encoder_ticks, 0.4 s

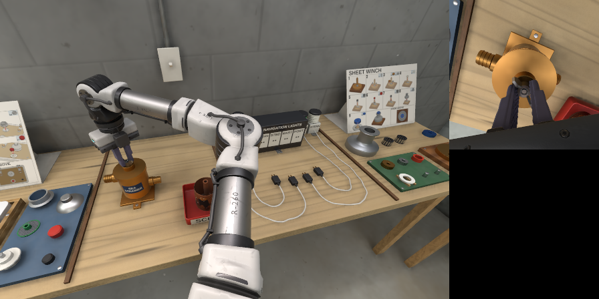R joints 31 101 -83 86 -79 97 24, 786 127 151, 0 0 -100, 53 -85 0, 17. Torso joints 629. Base. Head -18 39. Camera 251 -26 571, 74 -23 -63, -30 -95 0
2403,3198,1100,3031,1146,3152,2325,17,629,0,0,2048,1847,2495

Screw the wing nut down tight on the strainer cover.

2404,3215,1083,3032,1162,3135,2619,0,629,0,0,2048,1848,2495
